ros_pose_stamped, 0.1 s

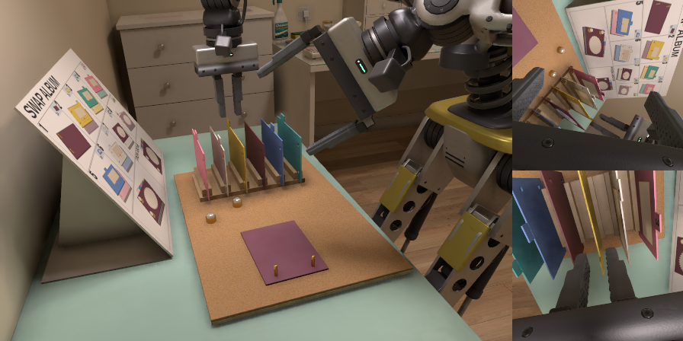R 504 -61 157, 0 0 -100, 100 1 0, 19. L 471 191 230, 70 -44 -57, 41 -40 82, 110. Base. Camera 651 676 404, -23 -86 -45, -96 28 -5
right_pose: {position: {x: 0.5035, y: -0.0608, z: 0.1573}, orientation: {x: -0.703, y: -0.711, z: 0.000, w: 0.001}}
right_gripper: {position: 0.0194}
left_pose: {position: {x: 0.4705, y: 0.1909, z: 0.2300}, orientation: {x: 0.798, y: 0.381, z: 0.249, w: 0.394}}
left_gripper: {position: 0.1100}
base: {forward: 0.0000, left: 0.0000, turn_left: 0.000}

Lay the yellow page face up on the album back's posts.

right_pose: {position: {x: 0.5036, y: -0.0601, z: 0.1400}, orientation: {x: -0.703, y: -0.712, z: 0.000, w: 0.001}}
left_pose: {position: {x: 0.4705, y: 0.1907, z: 0.2300}, orientation: {x: 0.799, y: 0.381, z: 0.249, w: 0.394}}
base: {forward: -0.0001, left: 0.0000, turn_left: 0.000}
